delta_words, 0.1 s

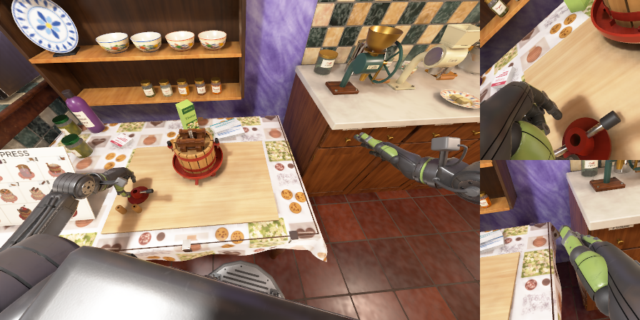R 331 389 299, -63 74 22, 32 -1 95, 28, tips 55 104 74, 26 141 100, 5 154 102, -18 145 97, -40 123 85. L -436 591 336, 1 100 0, 8 0 -100, 32, tips 15 -14 124, 15 -79 125, 6 -44 74, -10 -40 66, -21 -39 59. Base. Camera 674, 0 78 63, 100 0 0

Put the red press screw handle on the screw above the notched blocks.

R right 0 tipaway 0i500503496m500500500r500499501l500500500 L down 8 open 1t500500500m500500500r500500500l500500500 B500500500
